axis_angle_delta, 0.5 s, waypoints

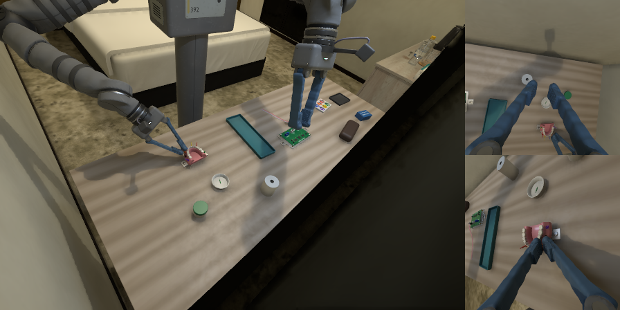R 452 -300 47, 49 53 -69, 19 -84 -51, 1. L 713 -123 307, 35 -20 -91, -1 -98 21, 22. Camera 896 -529 609, -45 49 -75, 60 79 16

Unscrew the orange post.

right position: 0.0 -0.2 0.0; rotation: 0.47 0.53 -0.70 15.9; gripper: 0.0
left position: 0.0 0.0 0.0
